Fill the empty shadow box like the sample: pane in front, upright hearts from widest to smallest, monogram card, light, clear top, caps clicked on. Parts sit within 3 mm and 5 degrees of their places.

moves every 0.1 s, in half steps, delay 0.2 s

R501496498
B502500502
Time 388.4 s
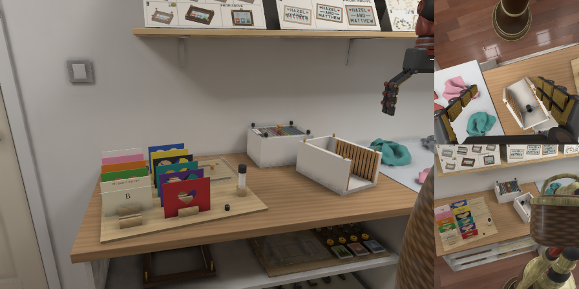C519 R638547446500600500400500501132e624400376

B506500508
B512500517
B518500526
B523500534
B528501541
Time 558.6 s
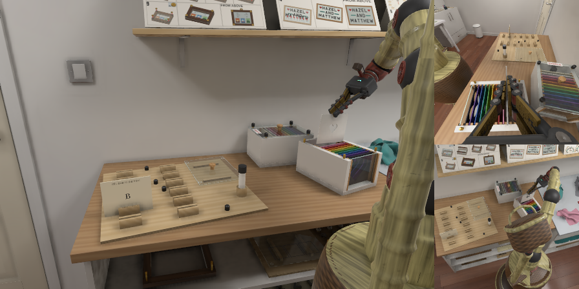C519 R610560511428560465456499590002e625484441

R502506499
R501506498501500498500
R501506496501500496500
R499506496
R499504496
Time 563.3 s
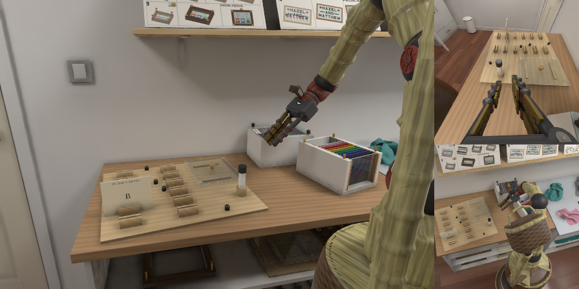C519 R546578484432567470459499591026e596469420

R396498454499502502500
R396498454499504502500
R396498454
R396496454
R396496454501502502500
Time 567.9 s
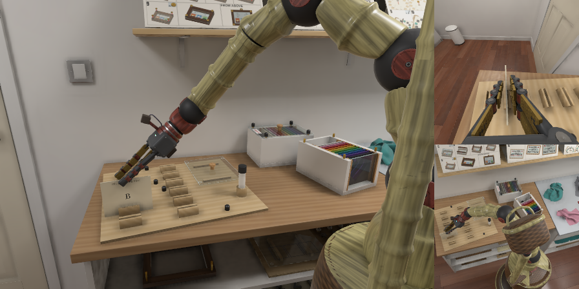C519 R433592436429566476467499595013e547478405

hold
hold
hold
hold
hold
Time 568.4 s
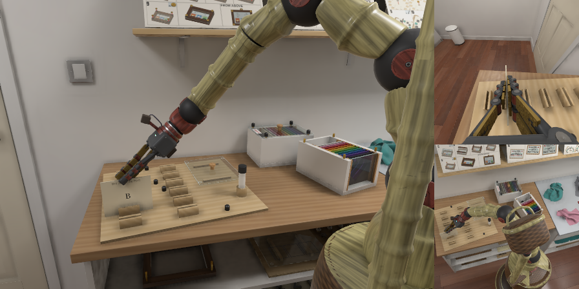C519 R433592436429566476467499595002e547478405

hold
hold
hold
R504496499
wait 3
R502470499
R506444500
R527422509502498501500
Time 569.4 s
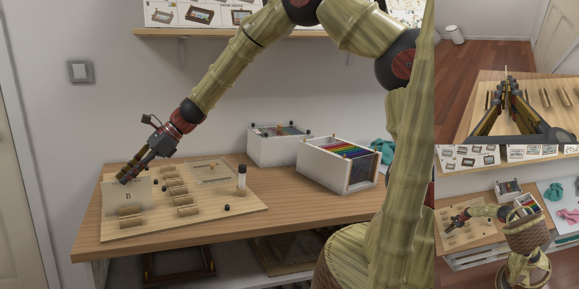C519 R433592436429566476467499595002e547478405

R551424519
R576442534499498502500
R592464543498498501500
R600476545
R602478545498496499500
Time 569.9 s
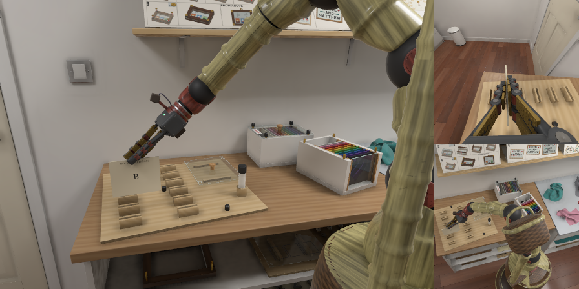C519 R442576439428565476467498594002e558470402

R602478543
R602478545500496500500
R602478545
R602476545500498500500
R604476546500498500500
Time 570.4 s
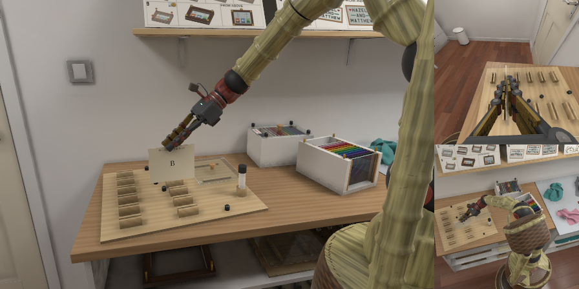C519 R467571451428564474465499594002e571465403

R604478544500496500500
R602478545
R602478545498498499500
R602478545498498501500
R602478545499496502500
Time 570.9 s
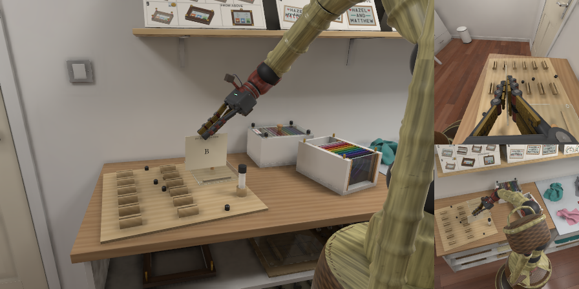C519 R493565463428564473463499593002e581463403

R602478545
R604478546
R604478546500498500500
R602478545500496500500
R602480545498496501500
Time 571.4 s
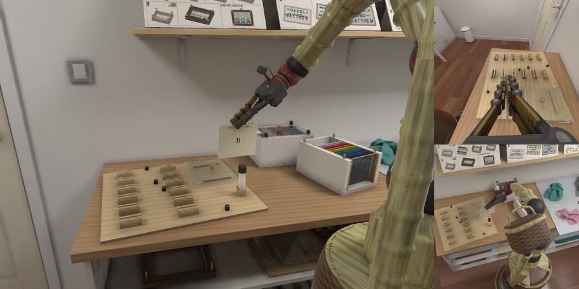C519 R519560474428563471462499592002e590462407

R602482545
R602486545500496500500
R602488543500496500500
R602490543
R602492545499498502500
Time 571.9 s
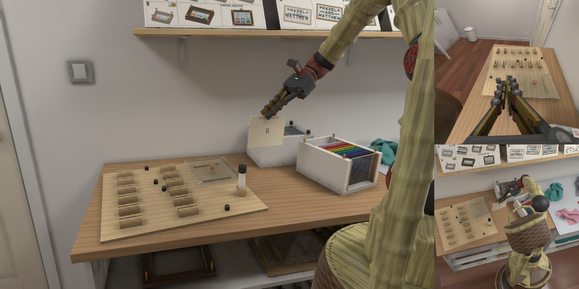C519 R546555486428562469460499592002e597464414

R602496545
R602500545
R602502543500498500500
R600504543
R600506543499496502500
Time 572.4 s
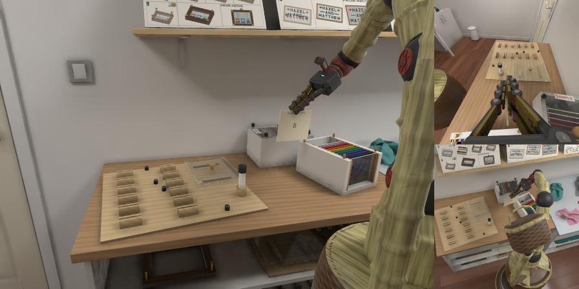C519 R572554498428561468458499591002e607470425

R600504545
R597506542
R587506537500498500500
R566508525
R541510517
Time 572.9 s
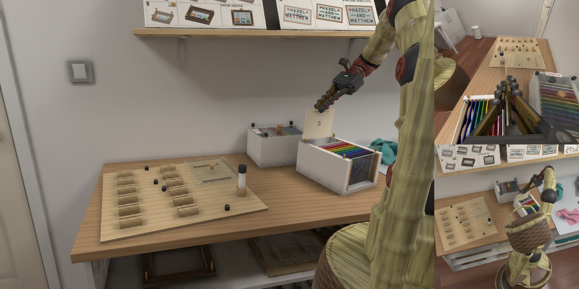C519 R598556510428560466456499590002e619480438

R517508506
R504502499
hold
hold
hold
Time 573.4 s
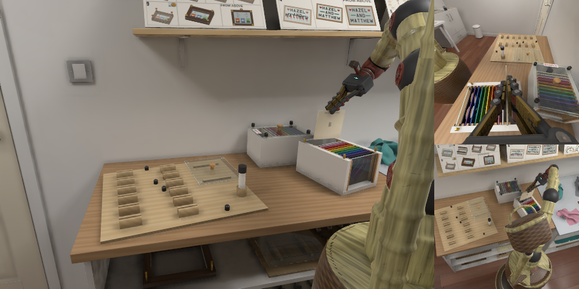C519 R608558515428560465456499590002e625486443

hold
hold
R497498495
hold
R497496497
hold
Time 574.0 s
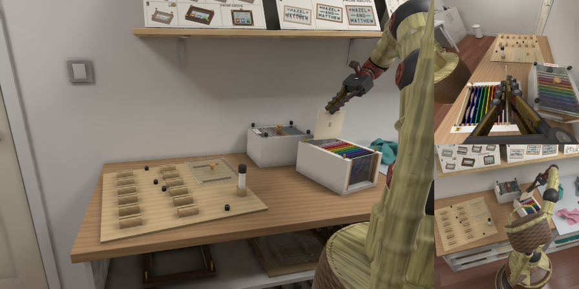C519 R608558514428560465456499590002e625486443

hold
R499500496
R499504496
R499508498
R499508498
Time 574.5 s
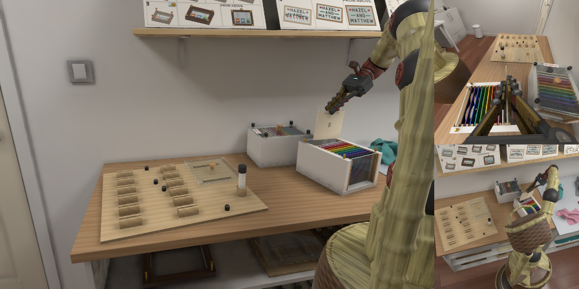C519 R608559514428560465456499590002e625486443

R501508498
R502506499
R502506499
R500508500
R499508498502500499500
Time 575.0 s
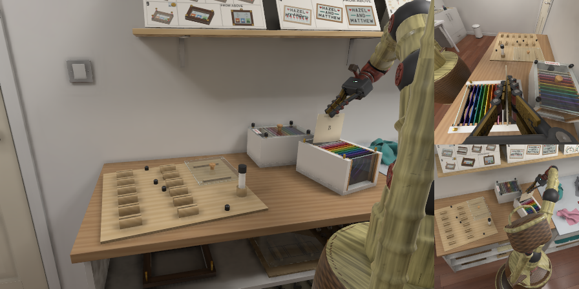C519 R608561515428560465456499590002e625487444

R499508498
R499504498
R499500498502500499500
hold
hold
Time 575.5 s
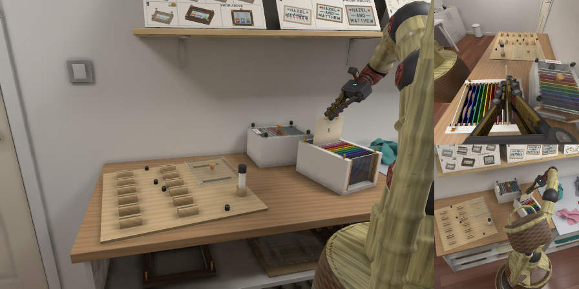C519 R608564515428560465456499590002e625488445

R495516497505500495500
R491536494506500491500
R491554494506498491500
R493560494506498493500
R495566497503500497500
R497566497
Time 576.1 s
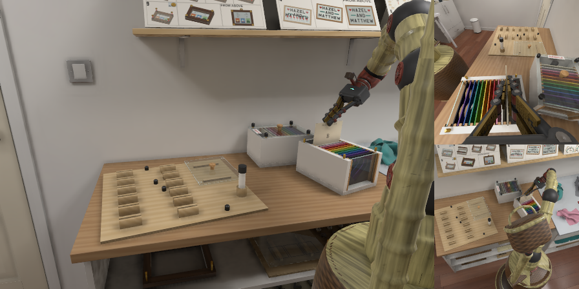C519 R607571514431565467456499590002e624487444

R498556499
R498538499502500499510
R498518499502500499507
hold
hold
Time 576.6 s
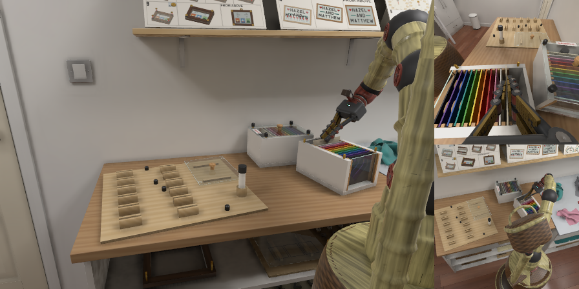C519 R607586514432566467456499590002e624492448

hold
hold
hold
hold
hold
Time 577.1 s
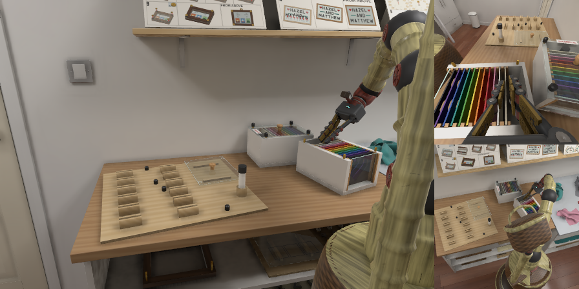C519 R606587514432566468456499590013e624492448

hold
hold
R499496496
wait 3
R499470496
R492448492502496501533
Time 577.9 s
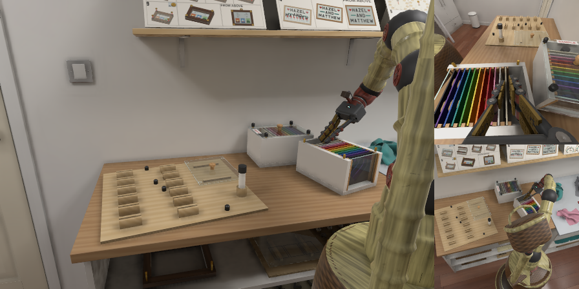C519 R606587514432566468456499590013e624492447

R465444476511484497500
R433460458519468492500
R412466448525460490500
R411470446525456490500
R413474444525458490500
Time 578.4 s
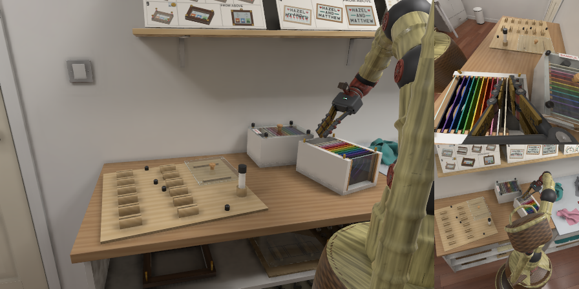C519 R600578510438570465446494584014e618484442

R413480444525460492500
R411486444525458492500
R411494446525456490500
R409502445528454489500
R409508443529454491500
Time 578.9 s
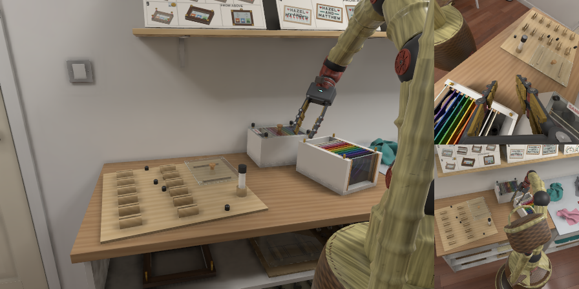C519 R576573496458583463418483555046e601471426

R409510443529454491500
R411514446527456491500
R410514448527456491500
R410514448527456493500
R411514446527456493500
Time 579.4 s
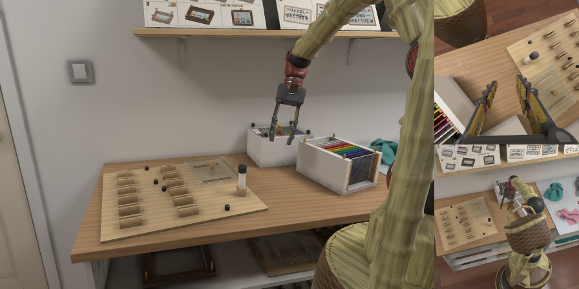C519 R552576482481594473402484513046e588464409

R413514446525458492500
R416514449525460492500
R423514453522462493500
R445514467516472496500
R470512482509484498500
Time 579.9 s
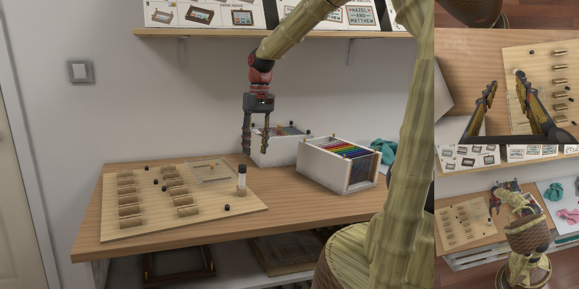C519 R528581468497600492404495471046e580461397

R491506494504492501500
R501500498
hold
hold
hold
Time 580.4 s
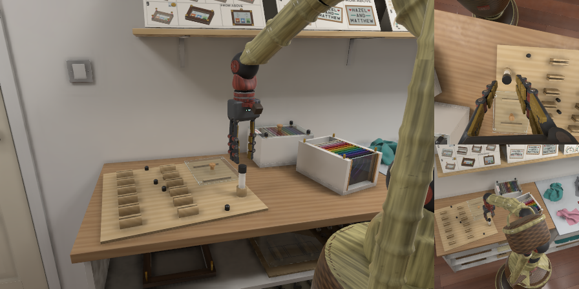C519 R520584464500600501410501457046e578462394

hold
hold
R506498502
hold
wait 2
R501514498
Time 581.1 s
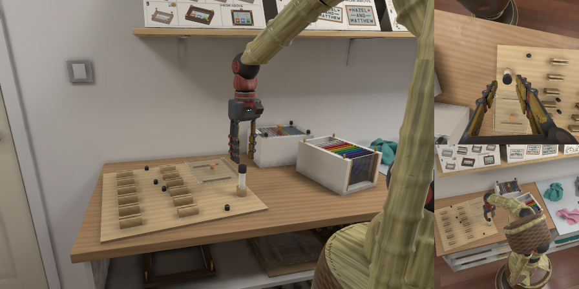C519 R520584464500600500410500457046e578462394

R499530498
R501536498
R502528499
R502514499
hold
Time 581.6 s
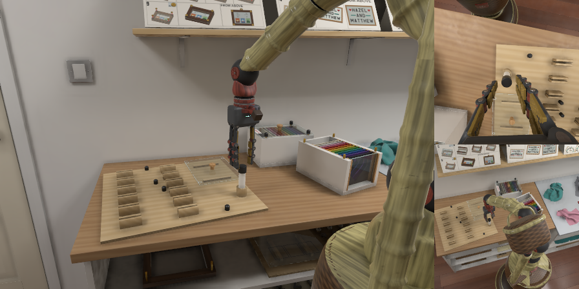C519 R520590464500600500410500457046e576463396

hold
R502498499500502500460
R502498499500502500460
R502498499499500502460
hold
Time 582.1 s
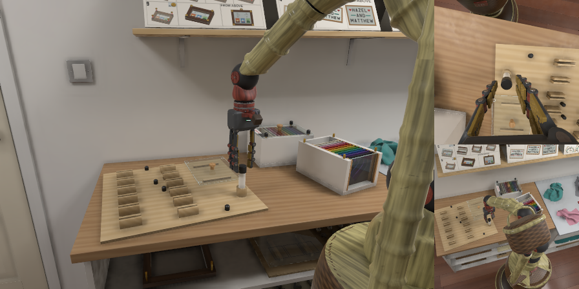C519 R520592464500600500409500458046e575464397

hold
R504496501500500500460
hold
hold
hold
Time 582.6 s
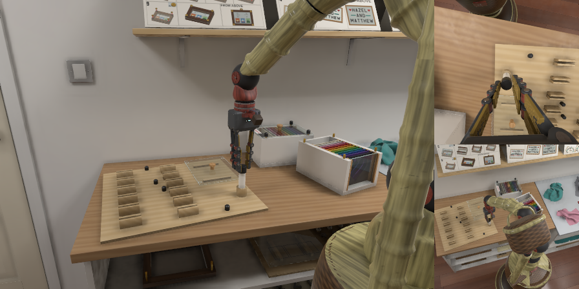C519 R520592464499600500409500458027e575464397

R502496499
hold
hold
R502472499
R504446499
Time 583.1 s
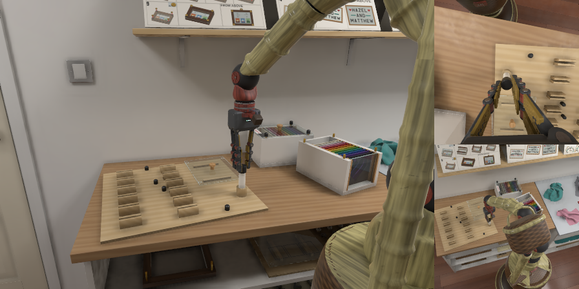C519 R520592464499600500409500458025e575464397

R519420505
R538418514499500504500
R566434525495498511500
R588460533492496516500
R600476538491496518500
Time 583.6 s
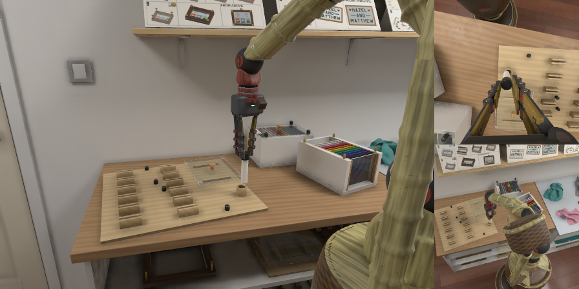C519 R523579465498600500409498458025e581460391

R601478539491498518500
R600478536494498517500
R600476536494498517500
R600476536494496515500
R600478538492496514500
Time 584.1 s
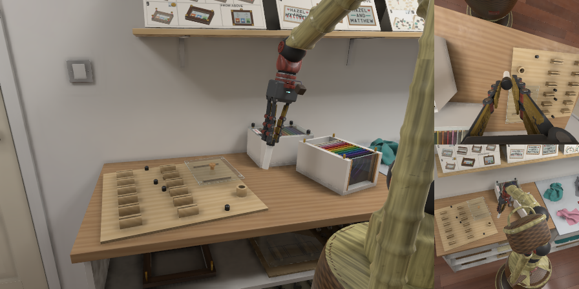C519 R547571474481598492413480456025e591458390

R600480538492496516500
R600478538492498516500
R599480540491498518500
R596482544491496518500
R592484553493496519500
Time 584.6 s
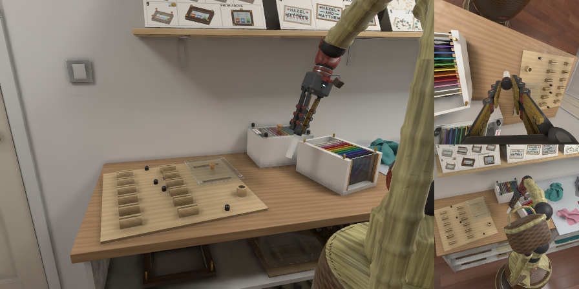C519 R573566484466593485419463455025e598460399

R588488560494498517500
R582492565492498514500
R577494570495498513500
R571498576495498511500
R566500581495498511500
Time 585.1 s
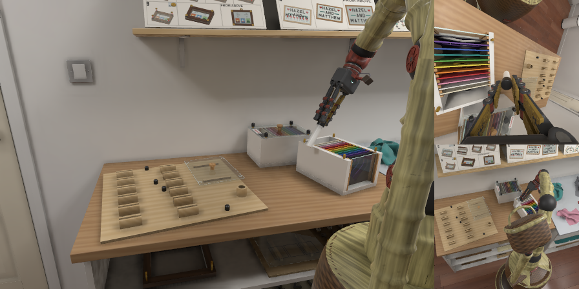C519 R597562499451584478427447456025e610467418

R561502584495498513500
R559504584495498513500
R553510576497498512500
R538518562
R509530529507500489500
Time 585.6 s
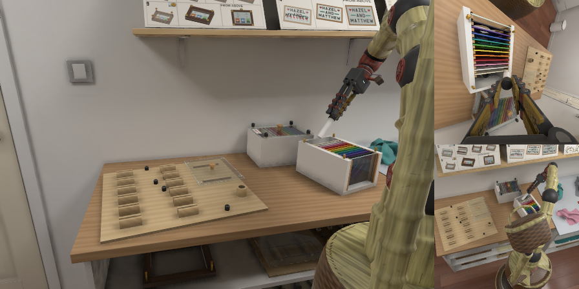C519 R615562520442577472435436458025e623485442

R482538499513500472500
R466538481518500463500
R466536481518500461500
R469536484518500463500
R469530486517500465500
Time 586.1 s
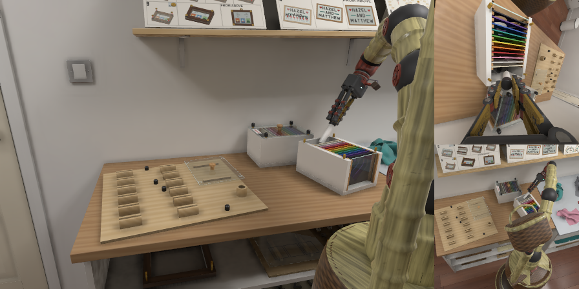C519 R617571527452585477429447454025e621487445

R467520483517500465500
R468510481517500465500
R468502481517500467500
R469498484516500469500
R476496488512500476500
